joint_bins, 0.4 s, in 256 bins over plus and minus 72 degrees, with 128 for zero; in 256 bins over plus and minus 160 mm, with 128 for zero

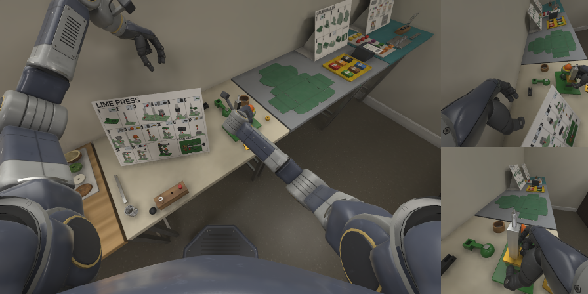R joints 10 38 -55 73 -16 -72 116, 643 -72 120, 50 31 -81, 56 -83 3, 33, tips 16 13 109, 15 81 111, 6 43 74, -10 40 64, -21 39 59. L joints 33 87 -55 48 81 -82 -5, 662 231 366, -15 -19 -97, -93 36 8, 42, tips 15 -19 124, 24 -75 125, 6 -75 125, -10 -41 66, -22 -39 60. Torso joints 674. Base. Head 0 58. Camera 104 1 700, 53 0 -85, 0 -100 0

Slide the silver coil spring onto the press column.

134 125 129 145 129 118 119 89 128 128 128 128 128 128 128 128 128 128 128 129 128 128 128 128 128 128 128 128 128 128 111 128 128 128 128 128 128 128 128 128 128 128 128 128 128 128 128 128 128 128 128 128
